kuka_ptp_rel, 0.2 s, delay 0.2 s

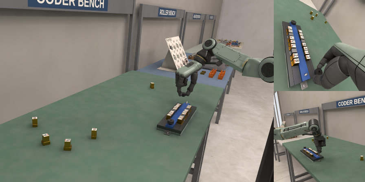R joints 95 10 91 36 -91 -75, 167 -465 944, 0 -2 -100, 96 -28 0, 9, tips 19 37 149, 20 78 150, 8 53 79, -13 51 70. Torso joints 825. Base. Camera 1103 350 1323, -59 -75 -31, -80 59 9

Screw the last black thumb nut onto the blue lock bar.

PTP_REL {A1 -0.01, A2 -0.06, A3 -0.09, A4 -0.04, A5 -0.37, A6 -0.26}
GRIP(0.0)
SET_thumb({thumb_x 0.0, thumb_y 6.0, thumb_z -2.1})
SET_index({index_x 1.0, index_y -6.2, index_z -2.0})
SET_middle({middle_x 0.0, middle_y 0.9, middle_z -3.5})
SET_ring({ring_x 0.0, ring_y 0.9, ring_z -3.6})
